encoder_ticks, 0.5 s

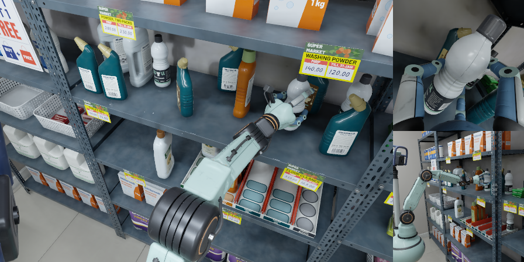R joints 5 20 85 34 -26 57, 755 -134 524, 94 -34 2, -34 -94 3, 75, tips 0 -35 147, 39 33 147, -40 32 147. Torso joints 313. Base. Camera -38 -141 1071, 66 30 -69, 41 -91 0
2110,2280,3019,2440,1755,2693,75,0,-35,147,39,33,147,-40,32,147,313,0,0,2048

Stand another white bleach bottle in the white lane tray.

2178,2228,3095,1875,1770,3218,61,0,-9,138,32,16,146,-30,16,146,313,0,0,2048
